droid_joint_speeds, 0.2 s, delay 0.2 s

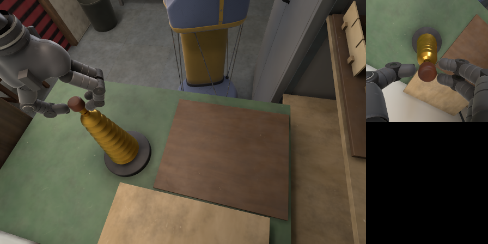R joints 149 31 -146 92 -71 46 30, 784 -365 1266, 1 1 -100, -25 97 1, 38, tips 0 -31 158, 15 29 160, -15 29 160. Torso joints 653. Base. Camera 1039 -103 1624, -47 -7 -88, 5 99 -10

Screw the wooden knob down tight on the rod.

[0.02, 0.01, -0.01, 0.02, 0.04, -0.01, -1.76, 0.75, 0.000, 0.000, 0.000, 0.000, 0.000, 0.000, 0.000, 0.000, 0.000, -0.003, 0.000, 0.000, 0.00]
